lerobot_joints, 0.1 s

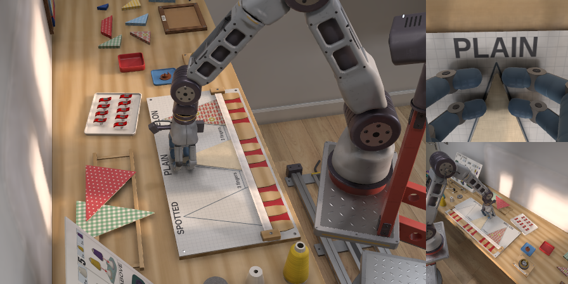R joints -12 24 119 2 32 75, 779 104 19, 8 4 -100, 43 -90 0, 18, tips 18 -21 129, 18 13 128, -18 19 131, -18 -19 131. Torso joints 345. Base. Camera 451 1183 1074, 16 -73 -66, -97 -22 1
{"j1.pos": -11.8, "j2.pos": 23.9, "j3.pos": 119.3, "j4.pos": 2.1, "j5.pos": 32.0, "j6.pos": 74.7, "grip.pos": 14, "thumb_x.pos": 18.4, "thumb_y.pos": -21.0, "thumb_z.pos": 128.8, "index_x.pos": 18.4, "index_y.pos": 12.6, "index_z.pos": 128.3, "middle_x.pos": -18.4, "middle_y.pos": 19.0, "middle_z.pos": 130.6, "ring_x.pos": -18.4, "ring_y.pos": -19.3, "ring_z.pos": 130.6, "t1.pos": 344.7, "forward.pos": 0.0, "left.pos": 0.0, "turn_left.pos": 0.0}

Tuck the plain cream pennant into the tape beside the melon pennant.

{"j1.pos": -11.7, "j2.pos": 24.0, "j3.pos": 119.3, "j4.pos": 2.2, "j5.pos": 31.8, "j6.pos": 74.6, "grip.pos": 28, "thumb_x.pos": 18.4, "thumb_y.pos": -30.0, "thumb_z.pos": 130.8, "index_x.pos": 18.4, "index_y.pos": 27.6, "index_z.pos": 130.3, "middle_x.pos": -18.4, "middle_y.pos": 28.0, "middle_z.pos": 130.6, "ring_x.pos": -18.4, "ring_y.pos": -28.3, "ring_z.pos": 130.6, "t1.pos": 344.7, "forward.pos": 0.0, "left.pos": 0.0, "turn_left.pos": 0.0}
